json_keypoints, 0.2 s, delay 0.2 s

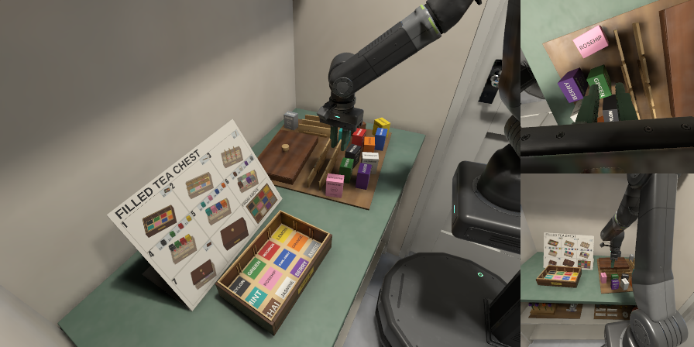R 508 32 156, -1 1 -100, 97 -23 -1, 21. Base. Camera 348 755 667, 41 -65 -64, -89 -45 -11
{"arm": {"points": [509.0, 30.9, 275.5, 488.3, 36.9, 155.7, 528.5, 27.5, 155.4]}, "base": [0.0, 0.0, 0.000]}

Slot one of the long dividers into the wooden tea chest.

{"arm": {"points": [544.0, -26.5, 241.5, 523.1, -25.6, 121.5, 564.5, -26.3, 121.4]}, "base": [0.1, -0.1, 0.000]}
